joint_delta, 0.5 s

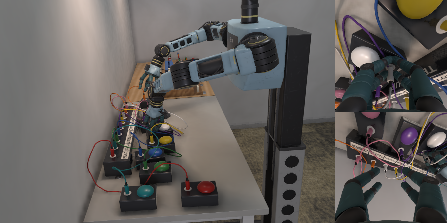R joints 59 84 -72 109 88 -46 -98, 508 -345 209, 46 29 -84, -51 86 1, 45, tips 19 -31 131, 19 31 131, -19 30 131, -19 -30 131. L joints 76 -16 -114 53 81 -53 -59, 472 -158 67, 19 -18 -97, 71 70 1, 0, tips 18 7 132, 19 -3 131, -19 -13 131, -19 10 130. Torso joints 841. Base. Camera 355 1197 705, 3 -92 -38, -100 0 -8

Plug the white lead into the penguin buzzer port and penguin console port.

R500497500494503498496501t500500500i500500500m500500500r500500500 L500510475540433543633500t500468478i500540464m500542469r500462471 B500500500
